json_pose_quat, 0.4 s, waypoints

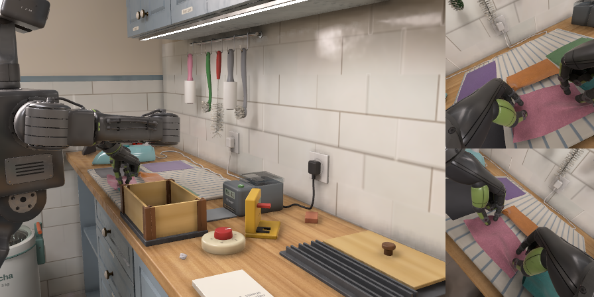R 417 154 38, -1 19 -98, 100 3 -1, 2, tips 15 35 124, 16 59 126, 7 44 74, -10 40 66, -21 39 60. L 470 263 40, -8 -28 -96, -96 27 1, 3, tips 15 -34 125, 16 -60 126, 6 -43 75, -10 -40 66, -21 -40 60. Base. Camera -302 -1184 406, 65 74 -17, 75 -66 -1
{"right": {"position": [0.417, 0.154, 0.038], "rotation": [0.070, -0.693, -0.715, -0.064], "gripper": 0.002, "thumb": [0.015, 0.035, 0.124], "index": [0.016, 0.059, 0.126], "middle": [0.007, 0.044, 0.074], "ring": [-0.010, 0.040, 0.066], "little": [-0.021, 0.039, 0.060]}, "left": {"position": [0.470, 0.263, 0.040], "rotation": [0.118, 0.598, -0.788, 0.086], "gripper": 0.003, "thumb": [0.015, -0.034, 0.125], "index": [0.016, -0.060, 0.126], "middle": [0.006, -0.043, 0.075], "ring": [-0.010, -0.040, 0.066], "little": [-0.021, -0.040, 0.060]}, "base": [0.000, 0.000, 0.000]}

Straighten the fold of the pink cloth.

{"right": {"position": [0.417, 0.154, 0.031], "rotation": [0.070, -0.693, -0.715, -0.066], "thumb": [0.015, 0.034, 0.125], "index": [0.015, 0.060, 0.125], "middle": [0.006, 0.044, 0.074], "little": [-0.021, 0.040, 0.059]}, "left": {"position": [0.470, 0.264, 0.033], "thumb": [0.014, -0.034, 0.125], "index": [0.015, -0.060, 0.126], "ring": [-0.010, -0.040, 0.065], "little": [-0.020, -0.040, 0.059]}}
